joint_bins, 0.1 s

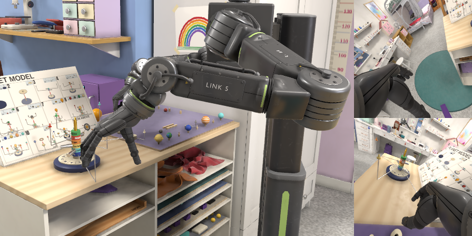R joints 20 61 -35 107 81 -51 -8, 452 -237 107, -16 22 -96, 80 59 0, 27, tips 12 12 104, 12 66 106, 6 37 63, -8 34 55, -18 33 50. L joints 115 134 -113 134 66 -62 14, 287 470 217, 0 0 -100, -99 -17 0, 81, tips 13 10 103, 18 -89 104, 3 -90 105, -11 -90 102, -24 -88 86. Torso joints 810. Base. Camera 58 1223 525, 13 -95 -27, -99 -14 2

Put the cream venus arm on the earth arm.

124 129 129 122 134 131 115 85 128 128 128 128 128 128 128 128 128 128 128 128 128 128 128 128 128 128 128 128 128 128 255 128 128 128 128 128 128 128 128 128 128 128 128 128 128 128 128 128 128 128
